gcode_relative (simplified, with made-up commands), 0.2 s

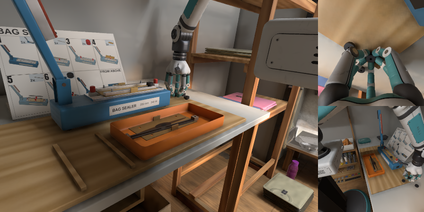R 645 -118 28, 0 1 -100, 98 -19 0, 22, tips 0 -19 147, 18 -6 146, 11 16 147, -11 15 147, -18 -6 147. Base. Camera 34 494 264, 72 -61 -33, -63 -78 6

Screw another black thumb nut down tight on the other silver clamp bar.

G91 G1 X0.0 Y0.0 Z0.0 A0.0 B0.0 C0.0 S4.4
M100 (thumb) 0.0 5.9 -4.0
M100 (index) -8.5 3.0 -5.4
M100 (middle) -5.3 -8.1 -5.2
M100 (ring) 5.2 -7.3 -6.0
M100 (little) 9.3 3.0 -5.2
